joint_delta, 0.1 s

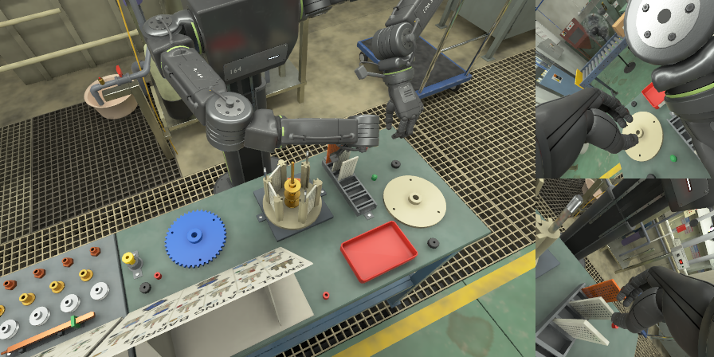R joints 86 -1 -101 70 131 -77 -121, 398 138 136, 1 31 -95, -100 5 1, 17, tips 13 24 104, 20 54 106, 5 54 105, -8 34 55, -18 33 50. L joints 124 59 -124 128 65 -62 74, 482 203 243, 0 0 -100, -100 5 0, 17, tips 13 -24 105, 19 -54 106, 6 -54 105, -8 -34 55, -18 -33 50. Torso joints 775. Base. Camera 837 -281 824, -53 21 -82, 44 90 -6

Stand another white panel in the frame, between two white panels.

R479496495489484507490500t500500500i500500500m500500500r500500500l500500500 L501500500500502500499501t500500500i500500500m500499501r500500500l500500500 T499 B500500500
